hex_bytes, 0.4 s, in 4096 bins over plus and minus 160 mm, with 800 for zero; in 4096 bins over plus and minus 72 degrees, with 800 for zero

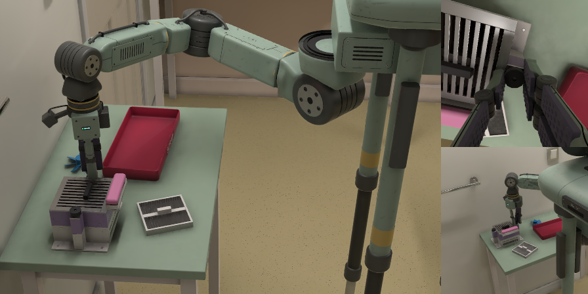R -274 853 1241, 0 100 0, -18 0 98, 20. Base. Camera 1690, 0 54 84, 100 0 0

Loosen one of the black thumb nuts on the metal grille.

8028068018057FA56BBC9800800800
